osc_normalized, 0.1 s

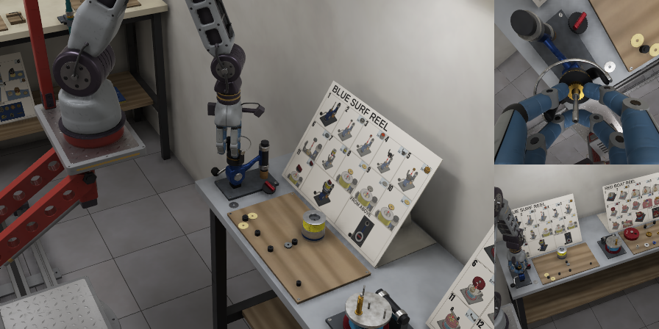R 539 -220 119, 0 0 -100, -56 -83 0, 15, tips 19 -16 146, 18 15 145, -18 5 145, -18 -5 145. Base. Camera -119 -1538 1105, 39 72 -58, 88 -47 1

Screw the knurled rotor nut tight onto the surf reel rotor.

[0.000, 0.000, 0.000, 0.005, -0.005, -0.065, 1.00, 0.000, 0.000, 0.000, 0.000, 0.000, 0.000, 0.000, 0.000, 0.000, 0.000, 0.000, 0.000, 0.000, 0.000, 0.000]
